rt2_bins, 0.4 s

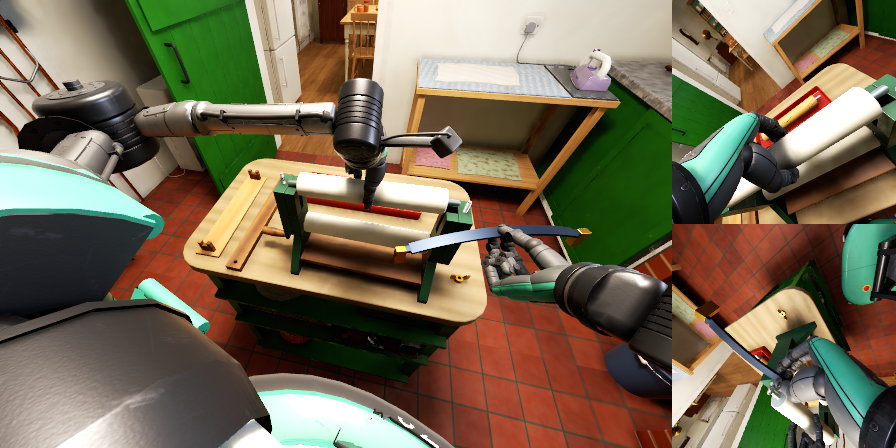R 425 -48 249, 80 60 -8, -7 -5 -100, 1, tips 15 41 124, 24 56 126, 6 57 126, -10 43 56, -22 42 51. L 424 182 232, 0 0 -100, -95 -32 0, 39, tips 16 -19 124, 24 -73 125, 6 -73 126, -10 -43 56, -22 -42 51. Base. Head 32 47. Camera 82 42 561, 55 36 -75, 52 -85 -2

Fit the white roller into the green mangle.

0 128 128 128 128 128 128 255 128 128 128 128 128 128 128 128 128 128 128 128 128 128 128 128 128 117 130 127 128 191 128 128 128 128 128 128 128 128 128 128 128 128 128 128 128 128 128 128 128 128
